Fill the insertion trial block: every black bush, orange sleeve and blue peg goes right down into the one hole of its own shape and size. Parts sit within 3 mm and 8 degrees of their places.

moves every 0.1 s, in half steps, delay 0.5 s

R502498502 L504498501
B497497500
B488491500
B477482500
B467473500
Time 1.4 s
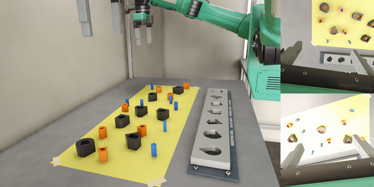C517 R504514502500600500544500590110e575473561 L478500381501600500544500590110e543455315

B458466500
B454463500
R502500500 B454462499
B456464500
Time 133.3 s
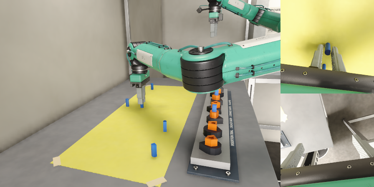C517 R609514575500600500544500590110e691489607 L498573467501600500463500407019e537523382

L565456463500450500500e508484450
L593460450500428500500
L608468441500416498500
L613472438500412498500
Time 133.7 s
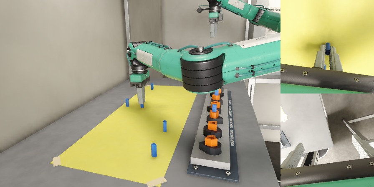C517 R608514575500600500544500590110e691489607 L499573467501600499464500407010e537523382

L617474437500408498500
L615474438500408498500e525490435
L615474438499410496500
L615476438500410498500
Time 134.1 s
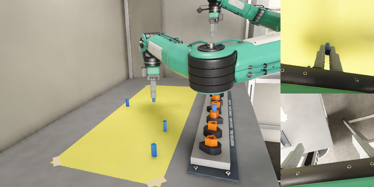C517 R609514575500600500544500590110e691488607 L511565460499600500497500400010e539520371

L611478440500412498500
L602484444500420498500
L580496456500438498500
L554508470500458498500
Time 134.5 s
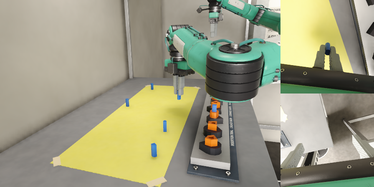C517 R609514575500600500544500590110e691489607 L534560447499600500558501419010e545520355

L528508487499478496500
hold
hold
hold
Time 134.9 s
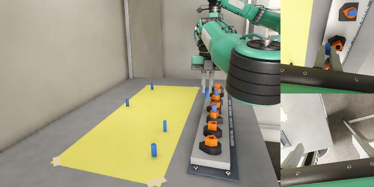C517 R609513575500600500544500590110e690489607 L559555433499600500597501474010e551518343

L499504496502502500500
L497508494502504500500
L497512496
L500514498500502500500
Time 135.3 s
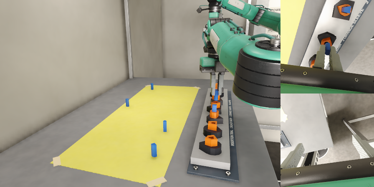C517 R608513575500600500544500590110e690489607 L564557431500600499599500488010e553518340

L502520500
L502522500
hold
L502504498
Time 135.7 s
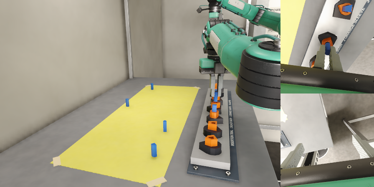C517 R609513575500600500544500590110e690489607 L563558430501600500599499487010e554518339

hold
hold
hold
L502500498500500500510
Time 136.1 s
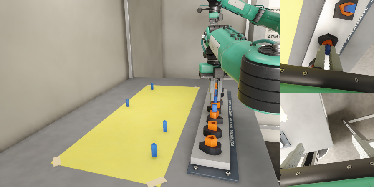C517 R608513575500600500544500590110e690489607 L564562430501600500599499486010e554520339

hold
hold
hold
L502494500
L500470500e495486505
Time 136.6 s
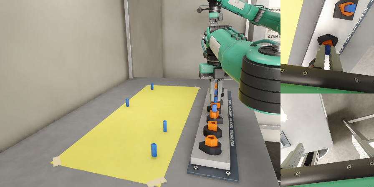C517 R609514575500600500544500590110e690489607 L564562430501600500599499486010e554520338

L492446503e490472510
L470448515e483480521
L442468530e476494537
L414490545
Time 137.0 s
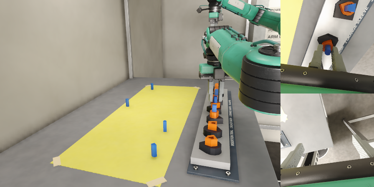C517 R608513575500600500544500590110e690489607 L564562430501600500599499486020e555520338

L397506552500500500510
L391514553
L391516553500502502500
L390516555
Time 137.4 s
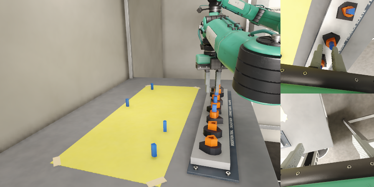C517 R609513575500600500544500590110e690488607 L561554431501600500599499486020e553516340

L390516555e471500570
L392516555
L390514555501500504500
L390514555
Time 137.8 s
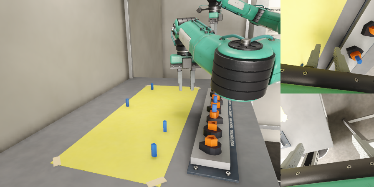C517 R608514575500600500544500590110e690489607 L540554442502600500599498486030e546518351

L392516555
L395518553
L405520547
L425524537501502504500e493496578
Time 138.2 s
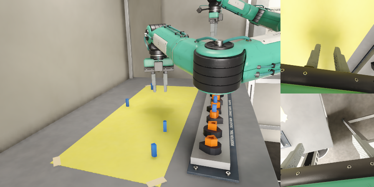C517 R608513575500600500544500590110e690489607 L514558456502600499599498485030e541519365

L449526525e497496555
L475516510e499502531
hold
hold
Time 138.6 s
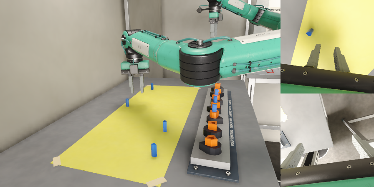C517 R608514575500600500544500590110e691489607 L492562467501600499599499485030e536519384

hold
L502514498500494500500
L502528498500490500500
L502530498
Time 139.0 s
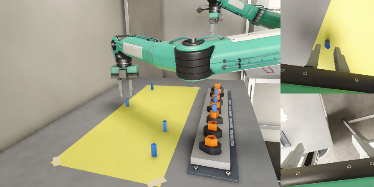C517 R609514575500600500544500590110e691488607 L482566472500600499599499484030e536519396

L502522498
L502514498
L502506500500500500470
L502502500
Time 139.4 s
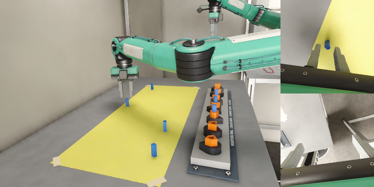C517 R609514575500600500544500590110e691488607 L482567472500600499599500486030e536519395

hold
hold
L504496497
L516480497500504500500
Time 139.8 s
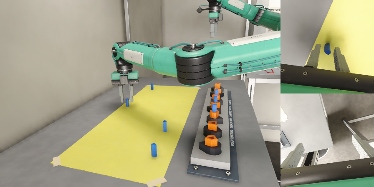C517 R609514575500600500544500590110e691488607 L482573472500600499599500489030e536522395

L534464496500510500500
L566460497500520500500
L599466497500530500500e502496455
L619472498500538500500e503498457
L624476499500538498500e504498463
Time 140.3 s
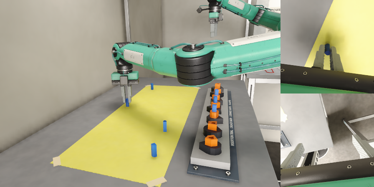C517 R609514575500600500544500590110e691488607 L483573472500600499599500489012e536522396

L624480499500538498500e503500473
L626480499500540498500e503500481
L626480499500540498500e502500487
L626480499500538498500e500498500
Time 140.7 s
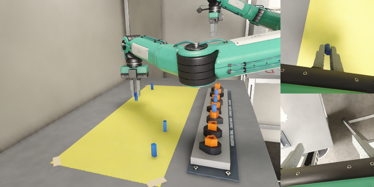C517 R609514575500600500544500590110e691489607 L496566472499600499597501475012e536521388

L628480498500538498500
L628480498499540496500
L628482500499540496500e495478519
L626482501500538498500e493464528
